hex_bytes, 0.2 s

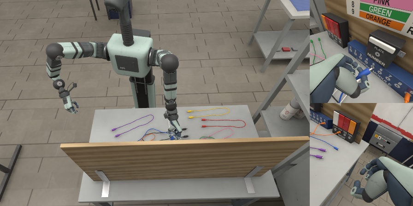R -544 1093 749, 42 91 1, 3 0 -100, 10, tips 14 24 91, 15 55 92, 5 37 63, -9 34 56. L 68 1088 526, -46 65 -60, -88 -24 41, 2, tips 15 -29 90, 15 -49 91, 5 -38 52, -9 -36 47. Base. Camera 1247, -2 81 59, 100 3 0

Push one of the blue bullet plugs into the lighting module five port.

7FD7FD7FF800800800E058008008008008008008008008008008008007186F88EA9DA75D626FFF800800800800800800800800800800800800800800800
